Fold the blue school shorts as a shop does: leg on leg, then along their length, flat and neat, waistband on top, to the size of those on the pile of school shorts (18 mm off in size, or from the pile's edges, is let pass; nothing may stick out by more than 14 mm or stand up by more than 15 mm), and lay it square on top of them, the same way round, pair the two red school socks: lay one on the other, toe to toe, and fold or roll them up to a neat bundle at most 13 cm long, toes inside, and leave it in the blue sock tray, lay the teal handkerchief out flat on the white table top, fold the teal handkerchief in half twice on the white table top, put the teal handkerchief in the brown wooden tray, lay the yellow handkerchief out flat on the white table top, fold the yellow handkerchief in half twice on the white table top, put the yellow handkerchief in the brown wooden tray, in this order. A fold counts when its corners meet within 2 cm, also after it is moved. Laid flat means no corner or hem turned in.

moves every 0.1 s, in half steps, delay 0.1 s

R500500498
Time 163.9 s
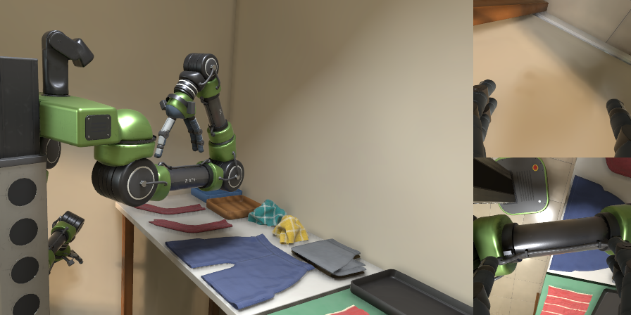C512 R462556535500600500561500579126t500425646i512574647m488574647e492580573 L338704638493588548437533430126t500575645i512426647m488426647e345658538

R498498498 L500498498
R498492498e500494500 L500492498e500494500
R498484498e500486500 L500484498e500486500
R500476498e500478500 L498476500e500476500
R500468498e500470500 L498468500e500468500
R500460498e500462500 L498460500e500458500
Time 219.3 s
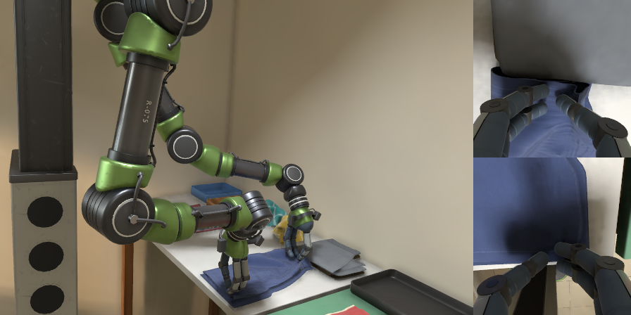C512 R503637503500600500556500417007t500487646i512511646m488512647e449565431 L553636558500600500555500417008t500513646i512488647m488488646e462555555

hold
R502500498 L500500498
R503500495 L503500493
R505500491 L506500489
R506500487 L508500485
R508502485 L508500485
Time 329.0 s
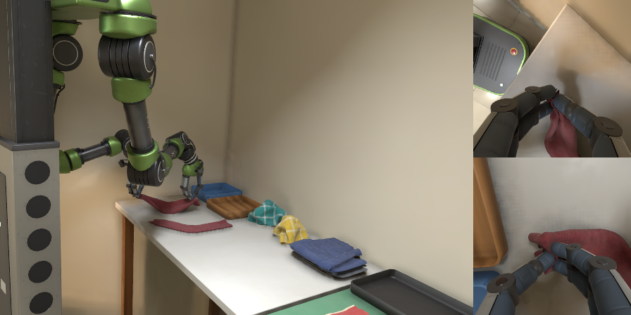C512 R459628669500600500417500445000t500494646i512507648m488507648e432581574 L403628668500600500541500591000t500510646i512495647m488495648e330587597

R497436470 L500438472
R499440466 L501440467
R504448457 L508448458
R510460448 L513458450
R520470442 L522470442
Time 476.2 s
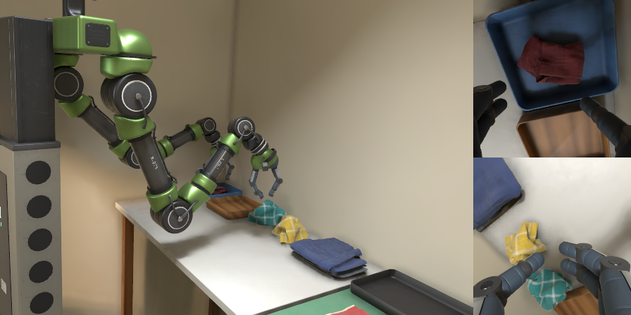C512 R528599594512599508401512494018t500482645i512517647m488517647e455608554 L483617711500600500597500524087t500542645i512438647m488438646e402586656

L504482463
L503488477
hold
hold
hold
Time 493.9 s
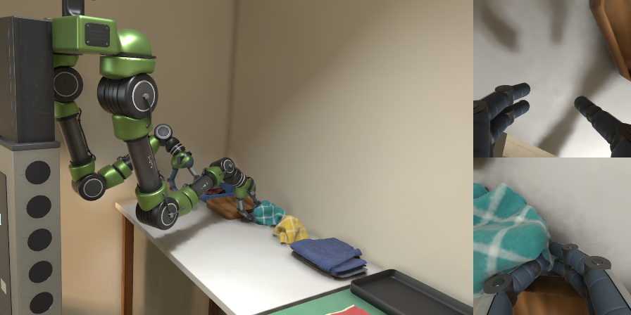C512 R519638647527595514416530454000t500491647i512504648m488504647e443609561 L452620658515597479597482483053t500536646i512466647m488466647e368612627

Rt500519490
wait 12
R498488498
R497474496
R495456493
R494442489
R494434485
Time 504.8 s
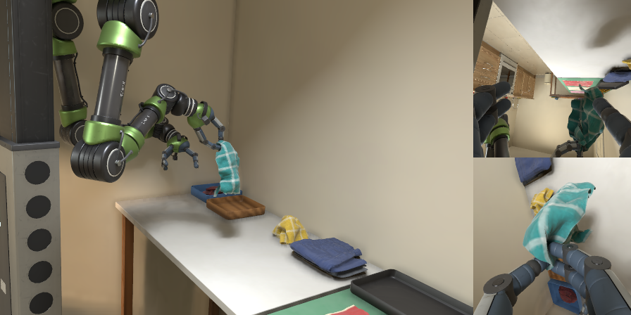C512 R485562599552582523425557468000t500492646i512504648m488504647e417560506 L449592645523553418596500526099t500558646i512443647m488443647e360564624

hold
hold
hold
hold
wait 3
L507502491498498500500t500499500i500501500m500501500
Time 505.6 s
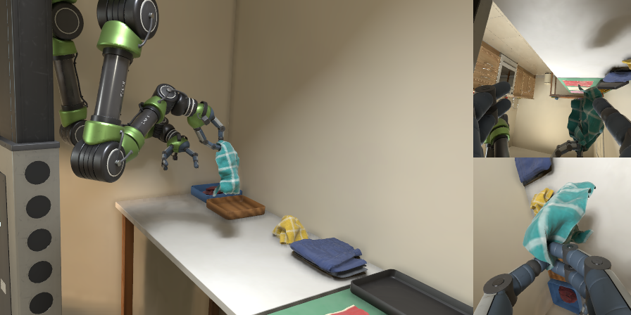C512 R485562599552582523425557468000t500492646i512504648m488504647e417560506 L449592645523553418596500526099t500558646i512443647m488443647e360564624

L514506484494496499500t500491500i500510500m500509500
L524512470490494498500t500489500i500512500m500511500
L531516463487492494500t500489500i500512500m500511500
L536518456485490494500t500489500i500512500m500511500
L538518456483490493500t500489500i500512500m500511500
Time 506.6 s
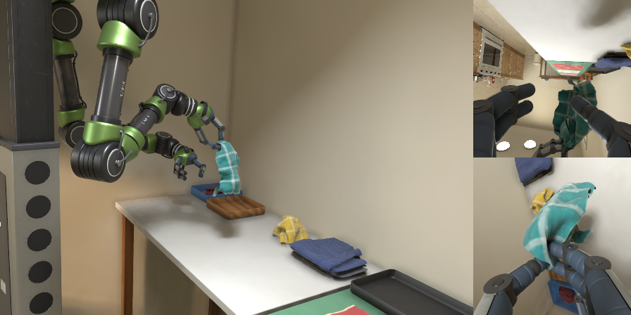C512 R485562599552582523425557468000t500492646i512504648m488504647e417560506 L463597631535535413593500537040t500529646i512473647m488471647e359564621

L539514454487490494500t500497500i500501500m500502500
L539514454487492494500t500489497i500508498m500508498
L538514456489492494500t500501501i500499501m500501501
L540512456489492494500
L538510456489492494500
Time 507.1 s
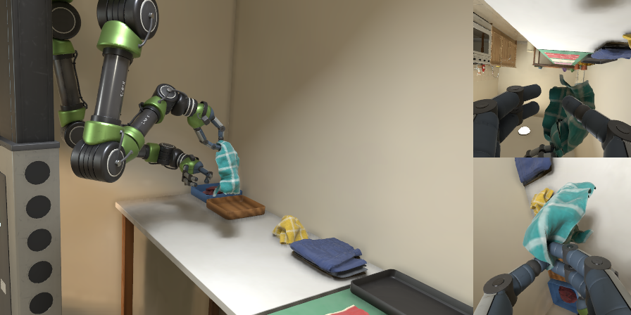C512 R485562599552582523425557468000t500492646i512504648m488504647e417560506 L472600621542524413590500543027t500522644i512478646m488477646e360564620

L532508461489492496500
L524506470491494495500t500501500
L514502484
hold
R498500500 L500498498500498500500
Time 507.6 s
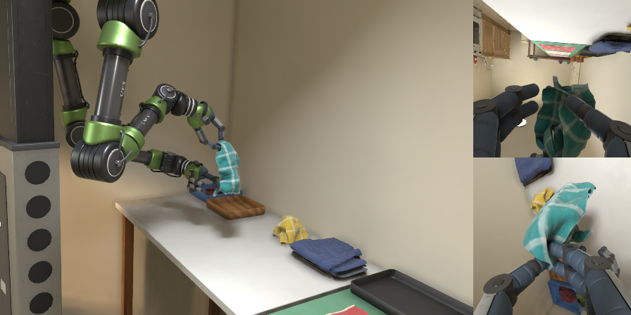C512 R485562599552582523425557468000t500492646i512504648m488504647e417560506 L478602614546517413588500547031t500525645i512476647m488476647e363564620

hold
hold
hold
L501500496
L505502491
L509504482
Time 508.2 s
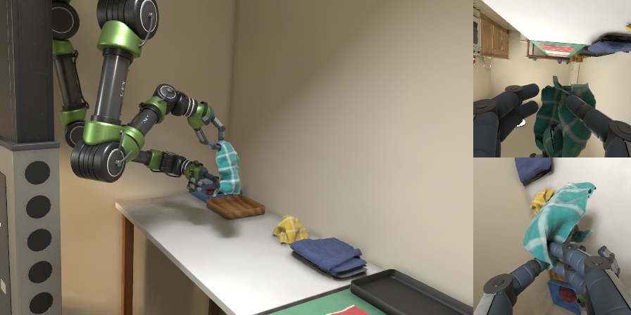C512 R485562600552582523425557468000t500492646i512504648m488504647e417560506 L478602614547517413588500548031t500525645i512476647m488476647e363564619

L513504478
R498498498 L514506476
L514506476
L514506474
L514506476
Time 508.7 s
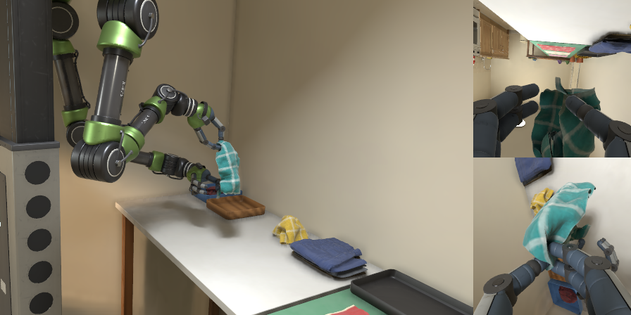C512 R485562600552582523425557468000t500492646i512504648m488504647e417560506 L481603610547517413588500548031t500525645i512476647m488476647e364564619

L513506478
L510504484
hold
L501500494
hold
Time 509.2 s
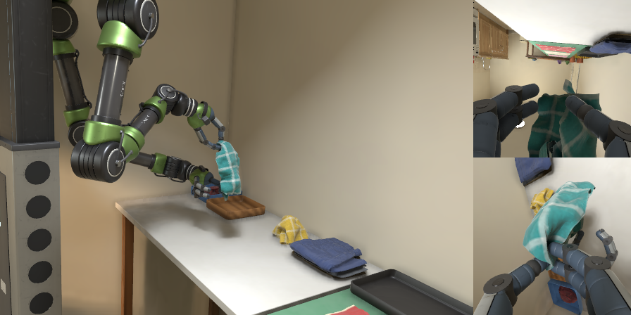C512 R485562599552582523425557468000t500492646i512504648m488504647e417560506 L484604606547517413588500548031t500525645i512476647m488476647e366563619

L498498498
hold
Lt500496500i500504500m500505500
Lt500495500i500505500m500506500
Li500505500m500506500
Lt500495500i500505500m500506500
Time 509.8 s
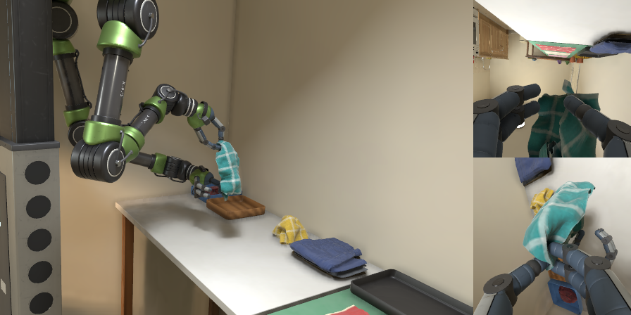C512 R485562599552582523425557468000t500492646i512504648m488504647e417560506 L484604606547517413588500548025t500522645i512479647m488480647e366563619

Lt500495500i500505500m500506500
Lt500495500i500505500m500506500
Lt500495500i500505500m500506500
Lt500495500i500505500m500506500
Lt500495500i500505500m500506500
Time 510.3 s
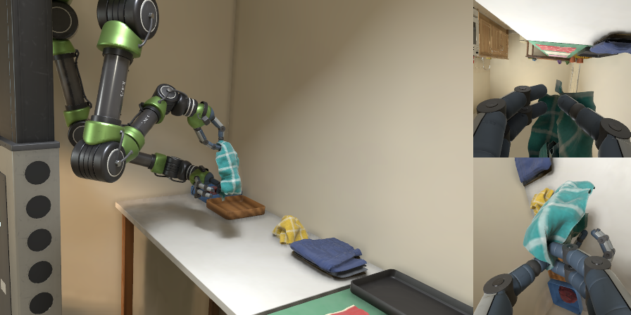C512 R485562599552582523425557468000t500492646i512504648m488504647e417560506 L484604606547517413588500548010t500515645i512486647m488488647e366563619

Lt500495500i500505500m500506499
Lt500495500i500505500m500506499
Lt500495500i500505500m500506500
Lt500495500i500506500
Lt500495500i500506500
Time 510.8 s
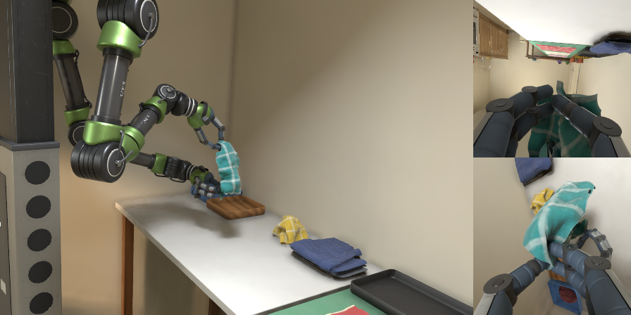C512 R485562599552582523425557468000t500492646i512504648m488504647e417560506 L484604606547517413588500548000t500507646i512493647m488497647e366563619

Lt500498499i500502499m500503499
Lt500491496i500507497m500509496
Lt500482490i500513493m500515492
Lt500475484i500519489m500521488
Lt500475484i500520489m500521488
hold
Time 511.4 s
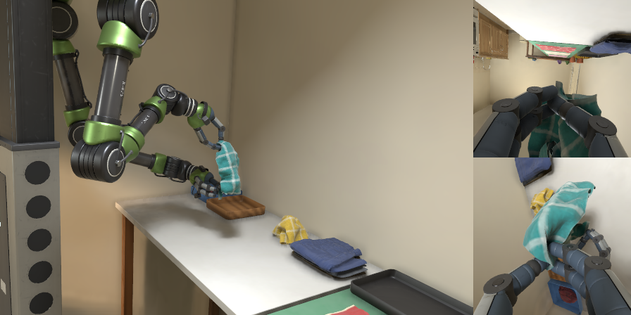C512 R485562599552582523425557468000t500492646i512504648m488504647e417560506 L484604606547517413588500548000t500502644i512498646m488499647e366563619

Lt500478486i500518490
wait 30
L496500503500500498500t500479487
L493502505498500498500t500486491i500512493m500512492
L488504512497500496500t500503498i500497498m500496498
L484504515495500497500t500517502i500486501m500483501
L485506519493500497500t500519502i500484501m500485500
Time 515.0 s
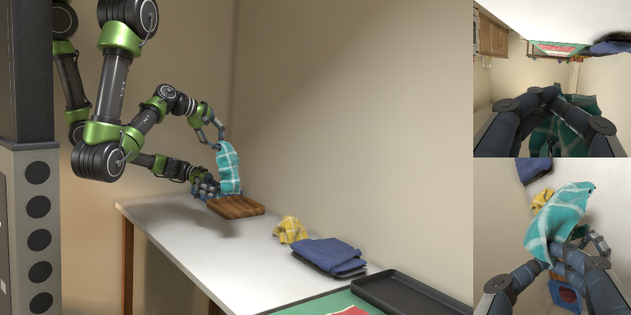C512 R485562599552582523425557468000t500492646i512504648m488504647e417560506 L483605607547516413588500548000t500502643i512498645m488499646e366563619

L485508519493500497500t500516503i500485502m500484502
L484510517491500495500m500491501
L484512517491500495500
L486510514491500495500
L489508510
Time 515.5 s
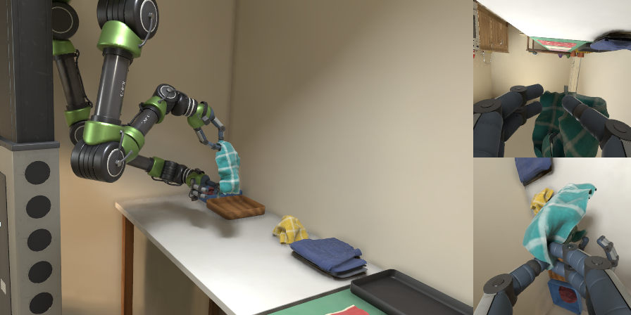C512 R485562599552582523425557468000t500492646i512504648m488504647e417560506 L480607611548510413588500548023t500521645i512481647m488481647e367563621

hold
hold
L498498500
hold
hold
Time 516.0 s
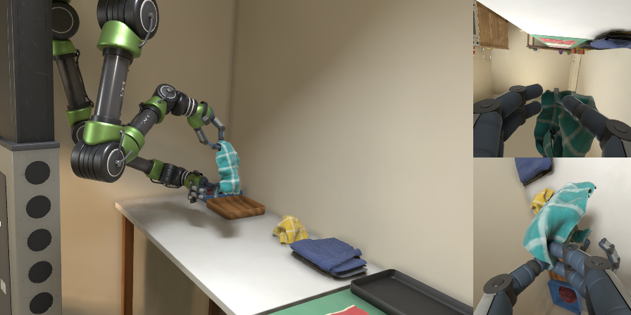C512 R485562599552582523425557468000t500492646i512504648m488504647e417560506 L479608612548507412588500548024t500521646i512480647m488480647e368563621

hold
hold
hold
hold
hold
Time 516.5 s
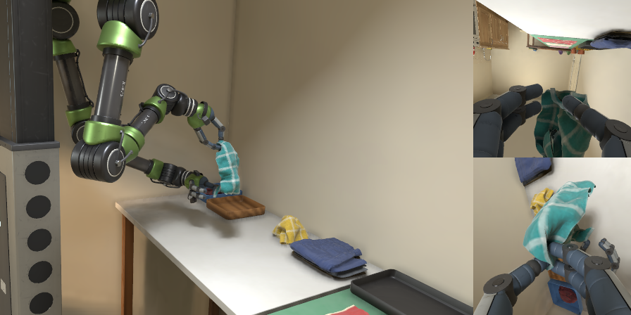C512 R485562599552582523425557468000t500492646i512504648m488504647e417560506 L479608612548507412588500548024t500521646i512480647m488480647e368563621

hold
hold
hold
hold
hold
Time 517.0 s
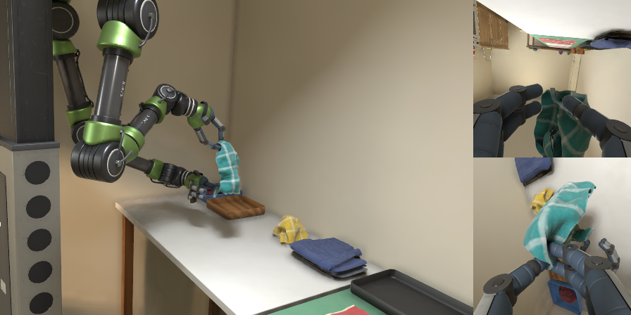C512 R485562599552582523425557468000t500492646i512504648m488504647e417560506 L479608612548507412588500548024t500521646i512480647m488480647e368563621

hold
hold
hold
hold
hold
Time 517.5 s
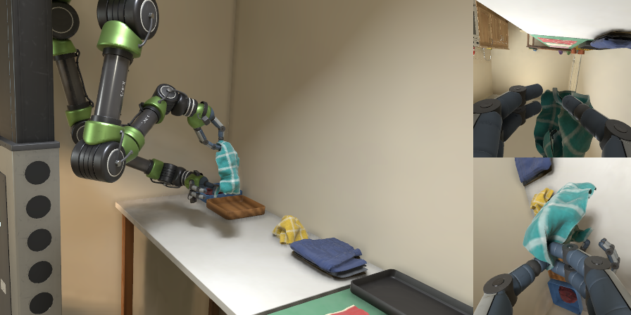C512 R485562599552582523425557468000t500492646i512504648m488504647e417560506 L479608612548507412588500548024t500521646i512480647m488480647e368563621

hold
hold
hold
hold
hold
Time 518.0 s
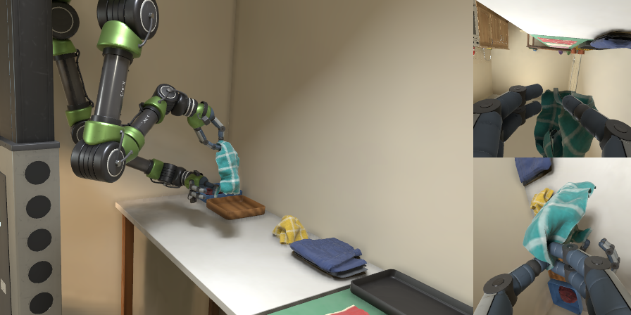C512 R485562599552582523425557468000t500492646i512504648m488504647e417560506 L479608612548507412588500548024t500521646i512480647m488480647e368563621

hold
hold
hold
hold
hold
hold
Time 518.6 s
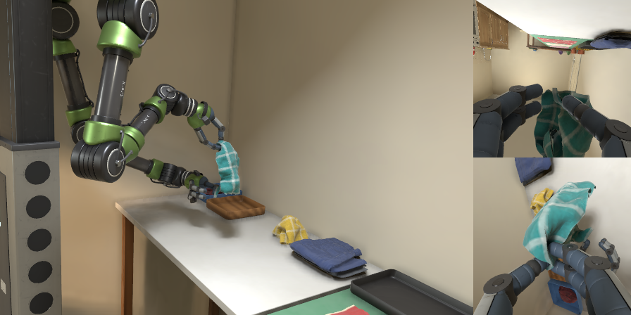C512 R485562599552582523425557468000t500492646i512504648m488504647e417560506 L479608612548507412588500548024t500521646i512480647m488480647e368563621

L501500496
L503500491
L508500487
L509500482
L513500478
L513500478
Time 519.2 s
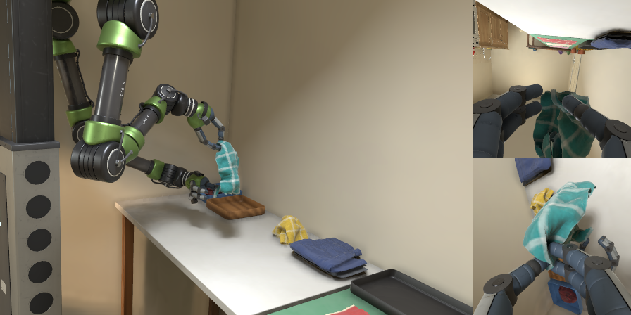C512 R485562599552582523425557468000t500492646i512504648m488504647e417560506 L480608610548507412588500548024t500521646i512480647m488480647e368563621

L513498478
L513498478
L511500482
L508500487
hold
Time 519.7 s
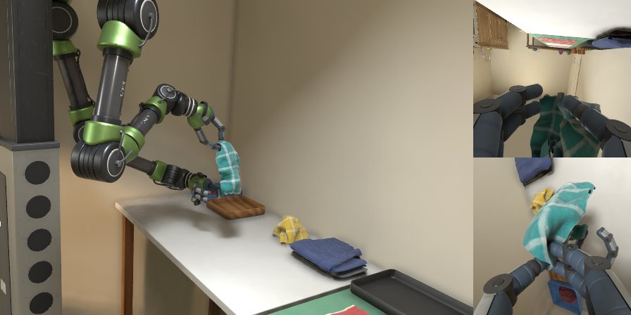C512 R485562599552582523425557468000t500492646i512504648m488504647e417560506 L484608606548507412588500548024t500521646i512480647m488480647e370562621

hold
L500498498
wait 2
L498496500t500495500i500505500m500505500
L498494500
L498492500t500495500i500505500m500506500
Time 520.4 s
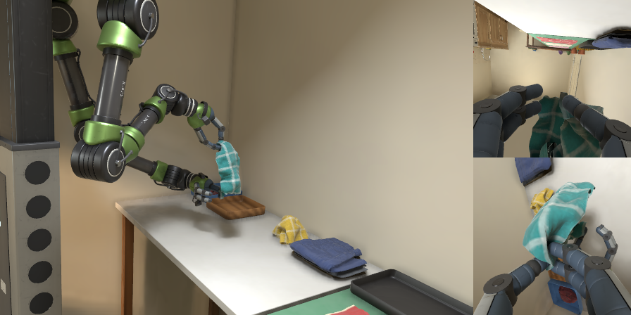C512 R485562599552582523425557468000t500492646i512504648m488504647e417560506 L484608605548507412588500548022t500520646i512481647m488481647e371562621

L498492500t500495500i500505500m500506500
L498492502t500495500i500505500m500506500
L498492502t500495500i500505500m500506500
Lt500495500i500506500m500506500
L498494500t500495500i500506500m500506500
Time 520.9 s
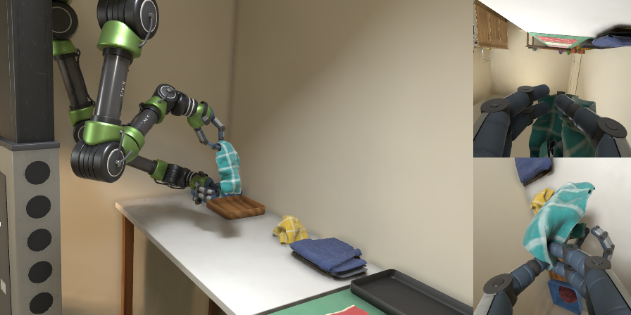C512 R485562599552582523425557468000t500492646i512504648m488504647e417560506 L484607605548507412588500548005t500512646i512489647m488490647e370562620

Lt500495500i500506500m500506500
Lt500495500i500506500m500506500
Lt500495500i500506500
Lt500496498i500504498m500504498
L498498498t500487494i500510495m500512495
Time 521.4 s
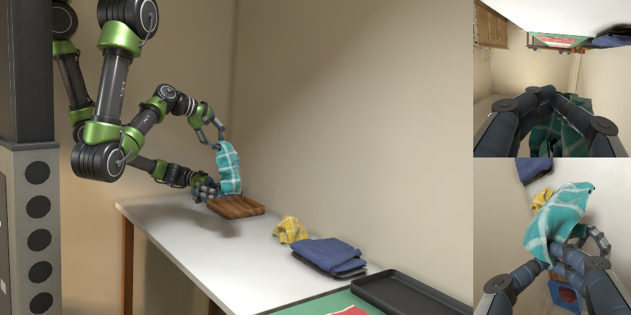C512 R485562599552582523425557468000t500492646i512504648m488504647e417560506 L484606605548507412588500548000t500506647i512497648m488497648e370562620

Lt500479488i500517491m500518491
Lt500474483i500521488m500522487
hold
Lt500477485
Lm500519489
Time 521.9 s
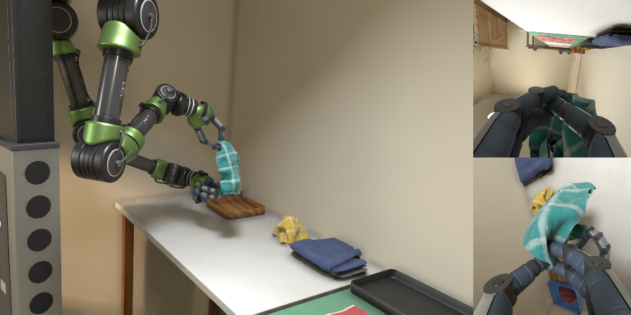C512 R485562599552582523425557468000t500492646i512504648m488504647e417560506 L484606605548507412588500548000t500501643i512500646m488501646e370562620

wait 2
L495502505498500498500
L491504509496500499500t500486491i500512493m500512493
R500496500 L487508518492500499500t500504499i500494499m500494499
R502492502 L481510523490498500500t500521502i500479501m500483501
R505488503 L480510529486498500500t500522503i500482501m500478501
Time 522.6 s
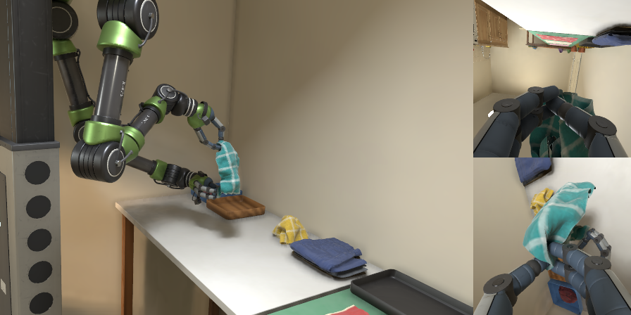C512 R485562599552582523425557468000t500492646i512504648m488504647e417560506 L483607607548505412588501548000t500502643i512498646m488499646e370562621

R507486505 L478508530486498498500t500519502i500483501m500481501
R509482507 L484502531484496498500
R511478508 L490498530482494499500t500503500i500495500
R511474508 L500492528480494501500
R511474508 L506488529482494501500
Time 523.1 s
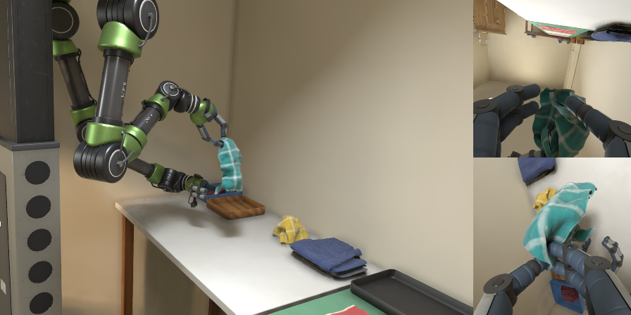C512 R487559601552582523425557468000t500492646i512504648m488504647e417561510 L480608613550495413587506550031t500525645i512477646m488477646e372562623

R514474510 L512484526484494500500
R516474510 L514482526486494500500
R516474510 L516480524486494500500
R514472510 L516478524486494500500
R514472510 L515476520484492500500
